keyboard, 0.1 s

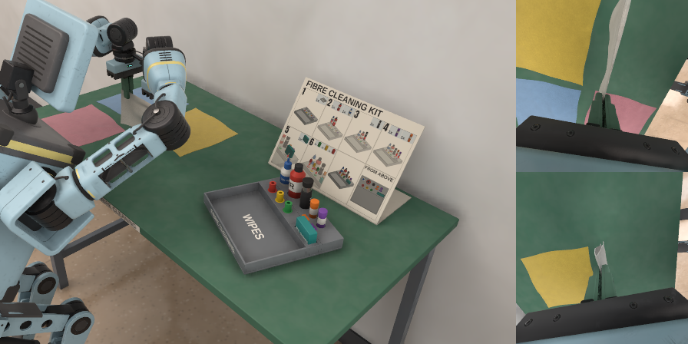R -249 751 1408, 0 100 0, -71 0 -71, 2. L -381 752 1534, 0 100 0, -70 0 -72, 2. Base. Camera 920, 3 56 83, 100 -6 0

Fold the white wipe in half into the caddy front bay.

R> x2 L> x1
